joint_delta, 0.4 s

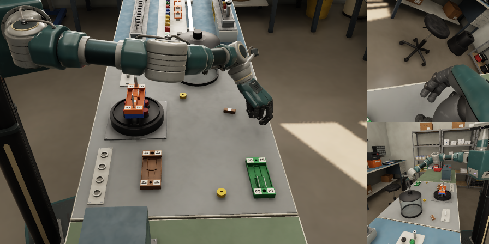R joints 90 35 -114 69 -120 75 -72, 674 -292 49, 0 0 -100, 47 -88 0, 27, tips 15 26 124, 24 68 125, 6 68 125, -10 40 66, -22 39 59. Torso joints 737. Base. Camera 106 -1089 832, 28 71 -65, 93 -37 0

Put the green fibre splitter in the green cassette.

R458311537257567593553500t500499500i500499500m500500500r500500499l500500500 B500500500
